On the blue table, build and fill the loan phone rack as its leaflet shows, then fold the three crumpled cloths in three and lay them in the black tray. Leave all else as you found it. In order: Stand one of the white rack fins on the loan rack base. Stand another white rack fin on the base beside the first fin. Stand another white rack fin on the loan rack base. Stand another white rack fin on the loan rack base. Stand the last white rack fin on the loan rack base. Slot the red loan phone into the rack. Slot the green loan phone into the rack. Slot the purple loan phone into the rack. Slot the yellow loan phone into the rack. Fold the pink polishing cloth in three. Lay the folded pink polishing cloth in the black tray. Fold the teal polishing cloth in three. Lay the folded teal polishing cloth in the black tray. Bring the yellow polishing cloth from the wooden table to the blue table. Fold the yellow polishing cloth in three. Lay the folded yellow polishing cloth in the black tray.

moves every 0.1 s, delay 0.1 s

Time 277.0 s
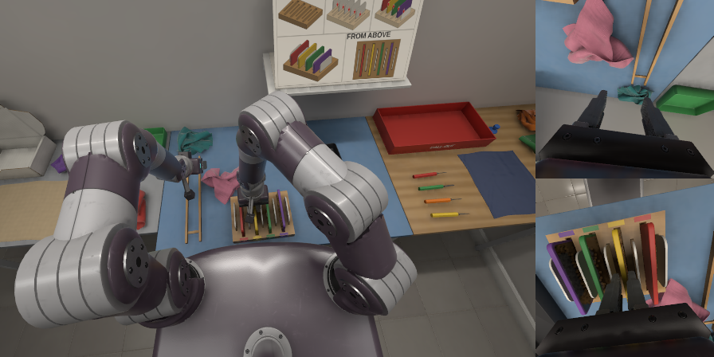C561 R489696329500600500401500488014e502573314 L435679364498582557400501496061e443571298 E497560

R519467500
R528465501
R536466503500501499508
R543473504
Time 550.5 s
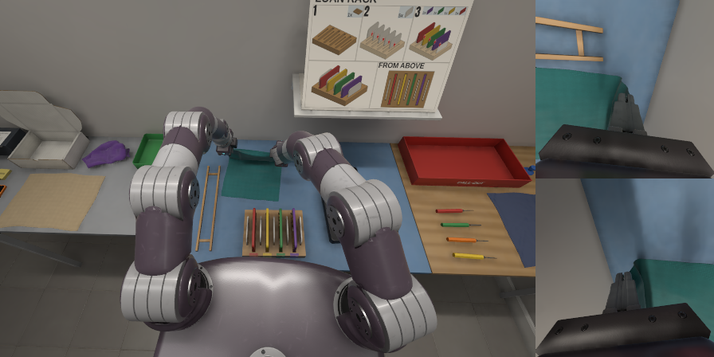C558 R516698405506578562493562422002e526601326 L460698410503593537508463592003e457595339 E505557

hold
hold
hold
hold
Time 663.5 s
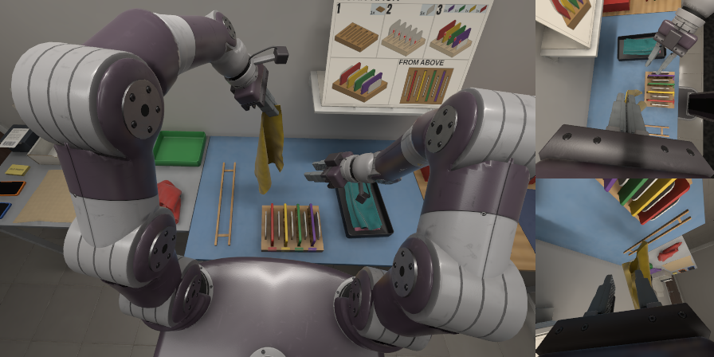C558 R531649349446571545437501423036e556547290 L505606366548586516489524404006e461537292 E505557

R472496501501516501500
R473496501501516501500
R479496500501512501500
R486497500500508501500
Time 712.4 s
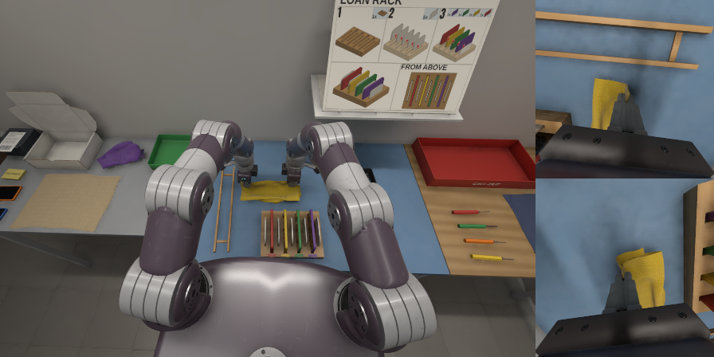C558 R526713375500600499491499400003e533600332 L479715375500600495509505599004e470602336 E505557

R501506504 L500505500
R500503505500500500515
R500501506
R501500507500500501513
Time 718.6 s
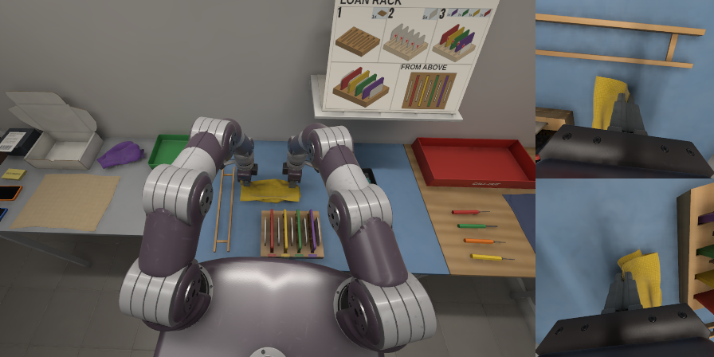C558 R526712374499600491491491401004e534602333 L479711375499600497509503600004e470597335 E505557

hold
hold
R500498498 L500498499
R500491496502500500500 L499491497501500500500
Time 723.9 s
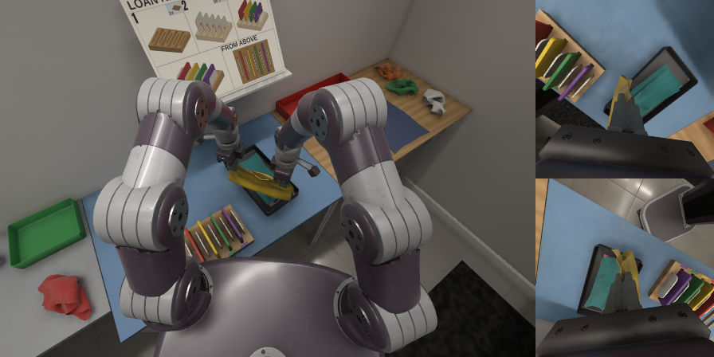C558 R515674352500600499466500406003e528560313 L470673369500600500534500594004e463564321 E505557

B511489451
B508492465
B504496483
hold
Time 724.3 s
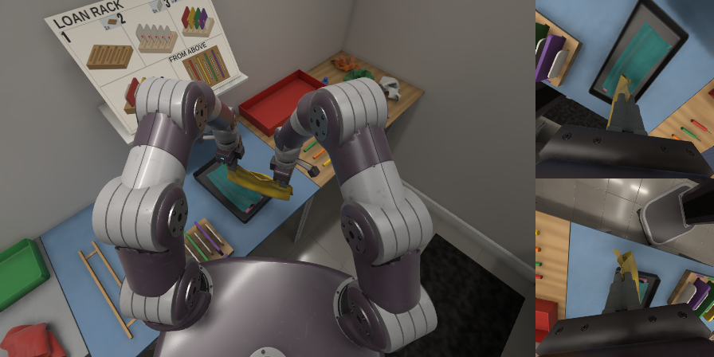C558 R514674352500600500466500406003e527560312 L469673368499600500534500594004e462564320 E505557

hold
hold
hold
hold
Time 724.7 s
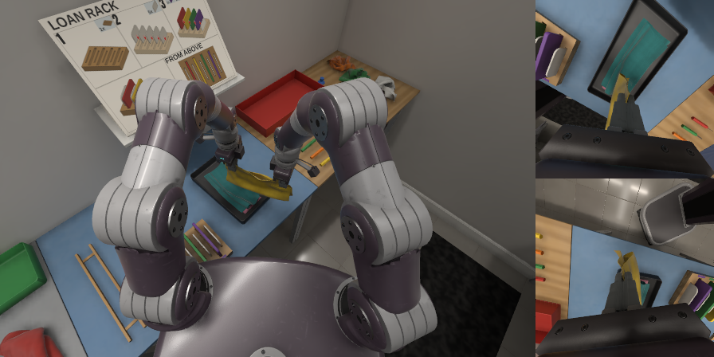C558 R514673352500600500466500406003e528560313 L470673369500600501534500594004e463564321 E505557

L501499499500501500500
hold
L500499499
hold
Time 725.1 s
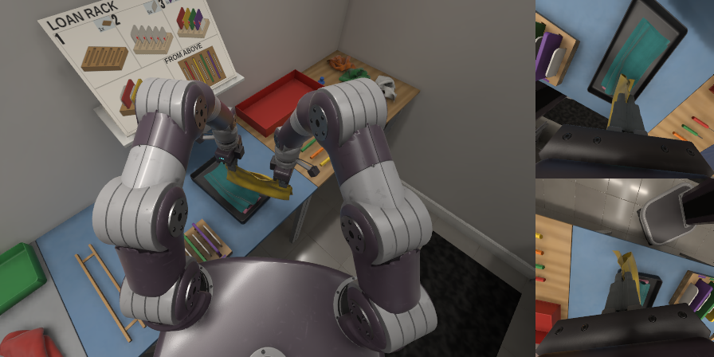C558 R514674352500600500466500406003e528560313 L470673369500600500535500594004e463564320 E505557

hold
hold
hold
hold
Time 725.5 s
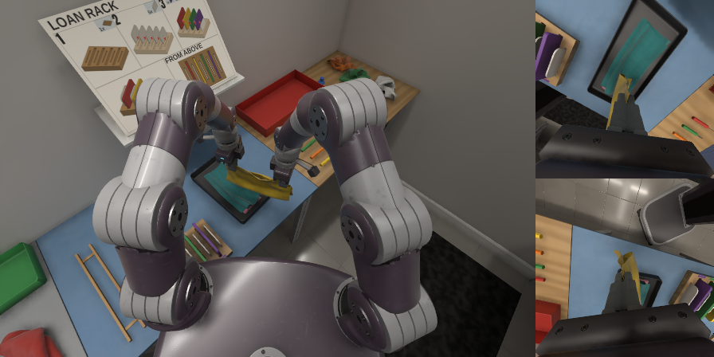C558 R514674352500600500466500406003e528560313 L470673369500600500535500594004e463564321 E505557

hold
hold
hold
hold
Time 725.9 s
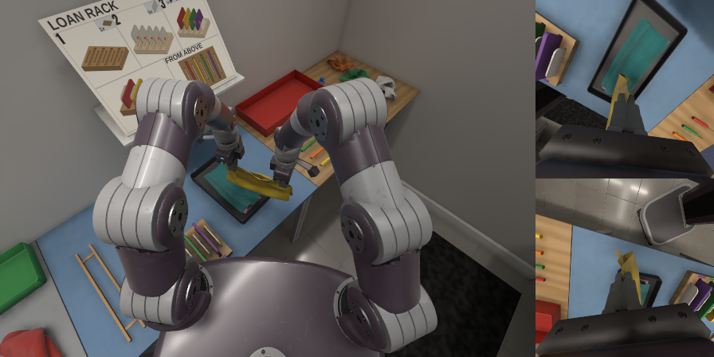C558 R514674352500600500466500406003e528560313 L470673369500600500535500594004e463564321 E505557

hold
R498502501500501500500 L498503502500501500500
R495504504500503500500 L495507507500503500500
R493506506500504500500 L494508510501503501500
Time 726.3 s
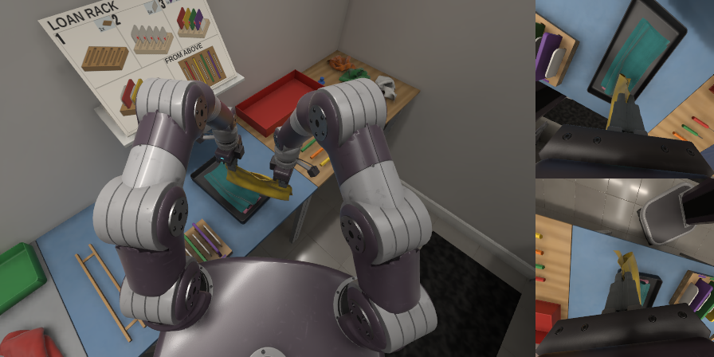C558 R514674352500600499466500406003e527561313 L469673369500600500535500594004e463565322 E505557

R492508506500504500500 L494508510501503501500
R492508506501503500500 L494508510501503501500
R492507505501503501500 L494508510501504501500
R491507505501504501500 L494507510501504501500
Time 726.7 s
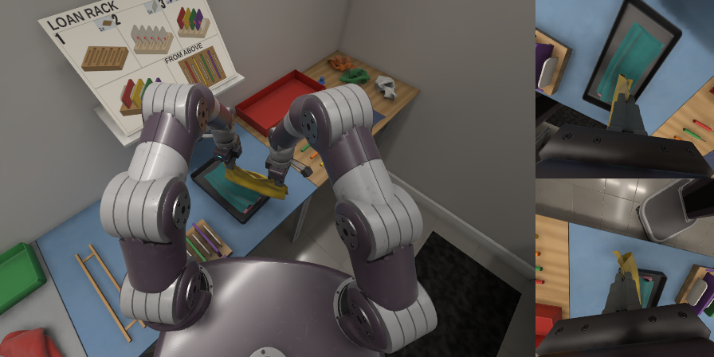C558 R510678355501600499461500408003e525565315 L467678374499600501540500592004e462569325 E505557

R490508506501504500500 L493507512501504501500
R490508506500504500500 L493508513501504501500
R489507507500505500500 L492508513501504500500
R489507507500505500500 L492507513501504501500
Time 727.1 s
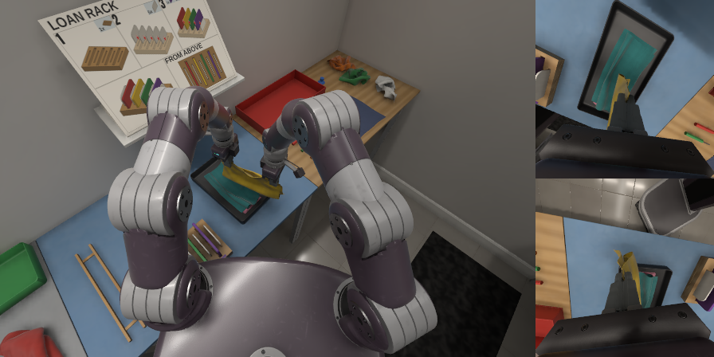C558 R506681358500600500456500410003e522570318 L464681380498600501545500589004e461574329 E505557

R488507506501505501500 L492506514502505502500
R487506506501506501500 L492505515502506502500
R487506506500506500500 L492505516502506503500
R486505507500506500500 L491505517503506503500
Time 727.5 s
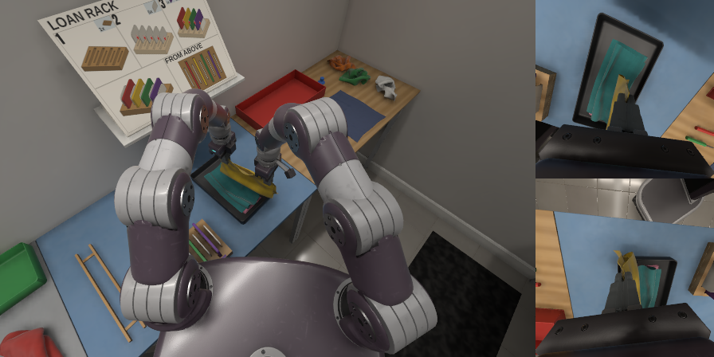C558 R501685362500600500448500414003e519575320 L460685386496600503552499586004e459580332 E505557

R485505507500507500500 L491505517503506503500
R485506506500507501500 L492505516502507504500
R486506506501506501500 L493506514502507504500
R488508507501505500500 L494508513503506503500
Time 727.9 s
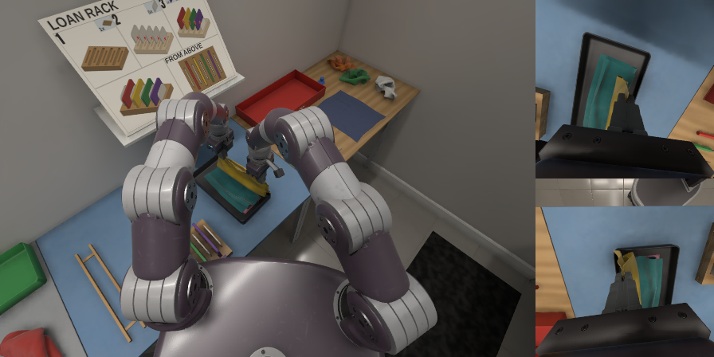C558 R494688365500600499440500420003e516581321 L456688394492599507560500580004e458586336 E505557

R489510506500505500500 L494509513503504503500
R491512506500504501500 L495511511502504503500
R493513505501503501500 L496512508502504503500
R496512502501502500500 L497512504
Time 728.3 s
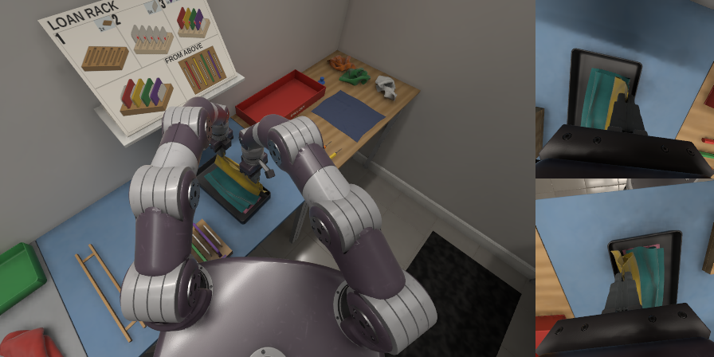C558 R489692369500600499434500424003e513588323 L453692400488599510566500575004e458593338 E505557

R497511499 L498511500
R497511497 L497511498
R496511496 L496511495
R494511493 L494510492500500499500
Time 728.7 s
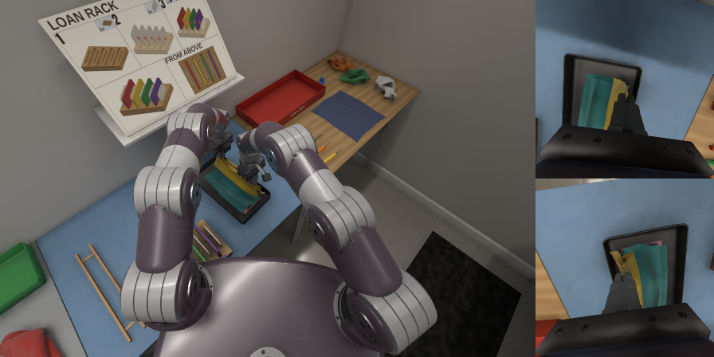C558 R487698369500600500433500426003e511594323 L451698401487598511567500574004e457598339 E505557

R493511489 L492510489499500498500
R491509487 L491509488498500498500
R490508487 L491508487
R491508487 L491508487499500499500
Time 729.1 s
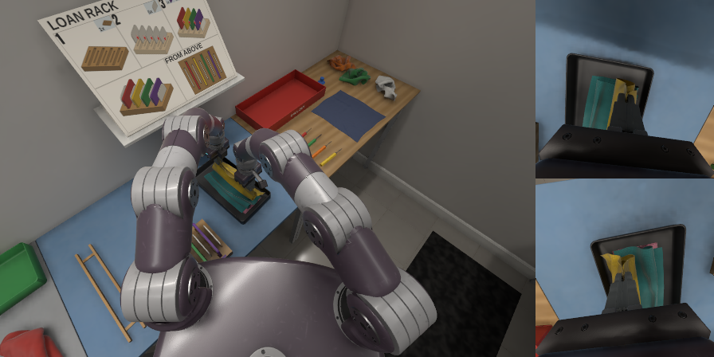C558 R483703365500600500433500426003e508597322 L448703397489599510567500574004e455599339 E505557

R492508488 L491508488498500498500
R492508488 L492507489
R493507490 L492506489499500499500
R494506491 L494505490499500499500
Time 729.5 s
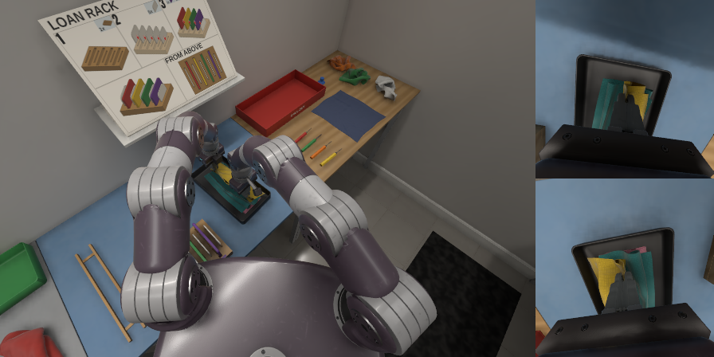C558 R479707361501600500433500426003e505599320 L444707393492599508567500574004e451600339 E505557

R495505492 L495505492499500499500
R496504493 L496504494499501499500
R497503494 L497504495499501499500
R497503495 L497504495499500499500
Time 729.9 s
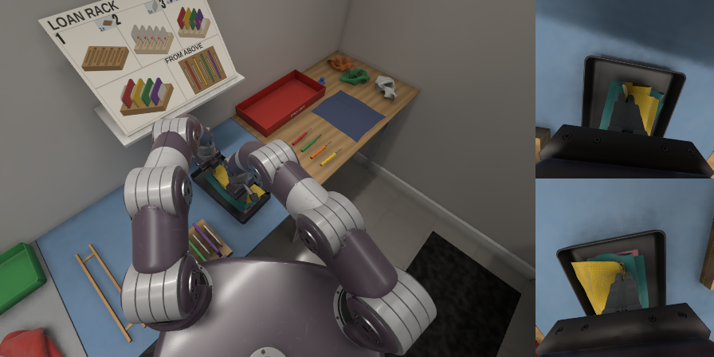C558 R476710358500600500433500426003e503601319 L441710390493600506567500574004e449601339 E505557

R498503496 L498502496499500499500
L499500497
hold
R501499499 L501499499
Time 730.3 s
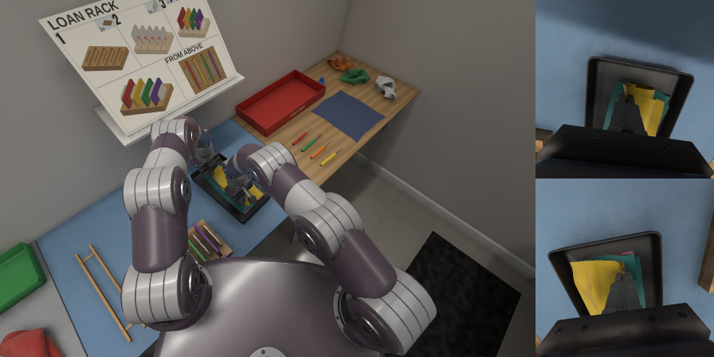C558 R475711356500600500433500425003e502602319 L440711388495600505567500574004e448602339 E505557

hold
hold
hold
R500500497503501498500 L499500497503500497500
R499500496506501495500 L498501495506500495500
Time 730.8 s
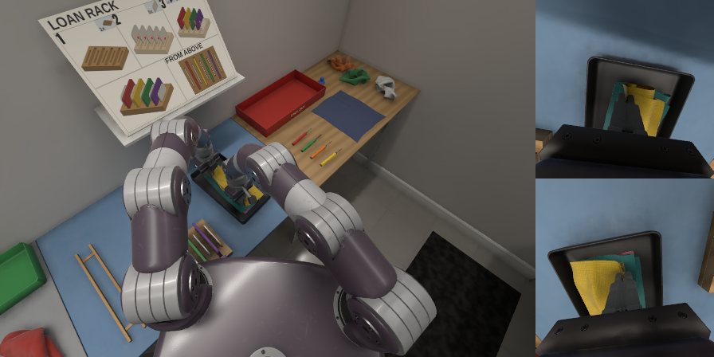C558 R475711356501600501433501426003e502602319 L440712388495600505567499574004e448602339 E505557

R498499495507500494500 L497501494507500494500
R497499496506499494511 L497500495507500494511
R497499496505500496500 L497500495505500496500
R497499495503500498525 L496500494502500498522
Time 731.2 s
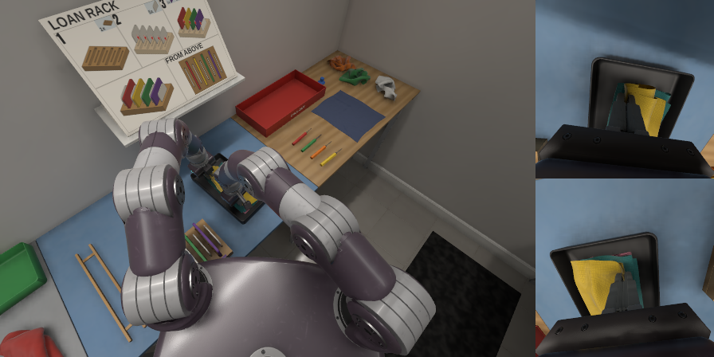C558 R474712355509599510434513426014e498601315 L438712386504599515566486574015e444599337 E505557

R496499493 L496499493501500499500
R496499493 L496499493
R497499495 L497499495
hold
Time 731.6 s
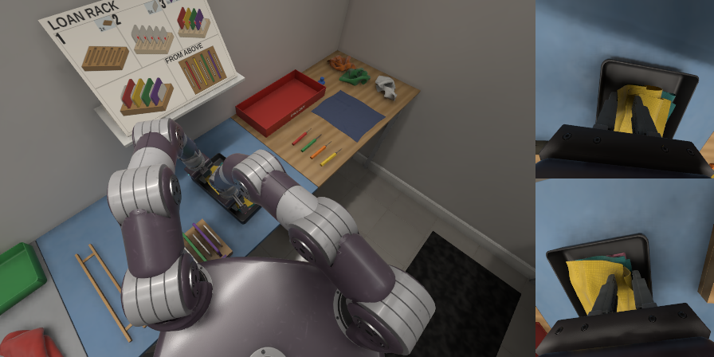C558 R472712353510599511434515426028e496601313 L436713384505598516566484574028e441598335 E505557

hold
hold
hold
R501499499 L501498499
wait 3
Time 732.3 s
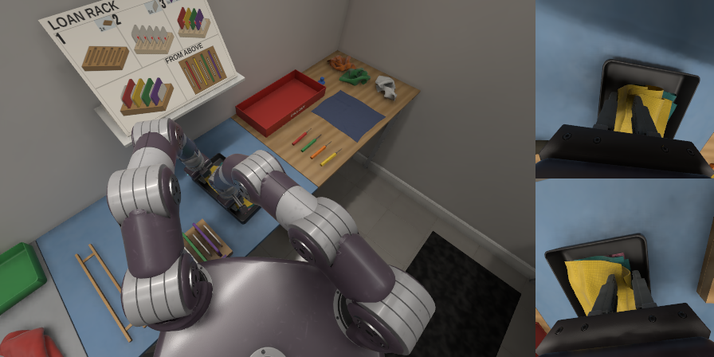C558 R472712353510599511434515426028e495601313 L436713384505599516566484574028e441598335 E505557

R499496497 L500495498499500501503
R498492495499500501504 L499490497499500502504
R498487494498500503500 L500484497498500502500
R500482495497500503506 L502481496497500503504
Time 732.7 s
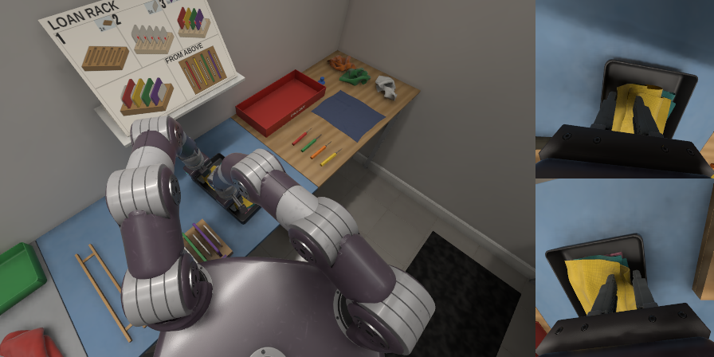C558 R471710351509599510434514426032e495600312 L436710383504599515566486574032e441596335 E505557

R504477497495500503500 L505477497496500505500
R509473498495500504504 L509476498496500506504
R513473500495500505500 L514477499496500505500
R515476502495500504500 L515480499495500504500
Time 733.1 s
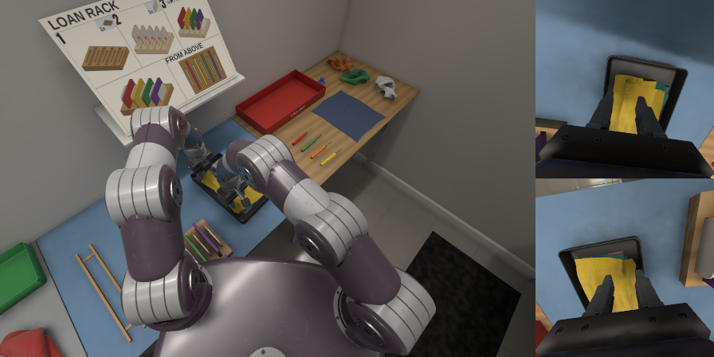C558 R473700351503600504433505426040e499590313 L438700383497599510567495574040e445589334 E505557

R511486502496500502500 L509487500497500503500
R504495500 L503495500
R500499499500500500500
hold
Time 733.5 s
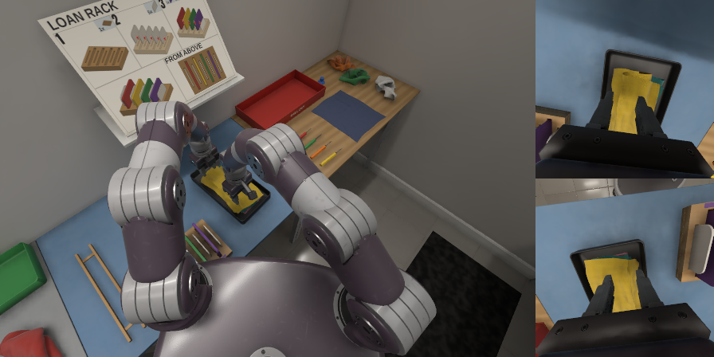C558 R476695351500600500433500425040e503585315 L441696383493600506567500574040e449585334 E505557

hold
hold
hold
L502499499
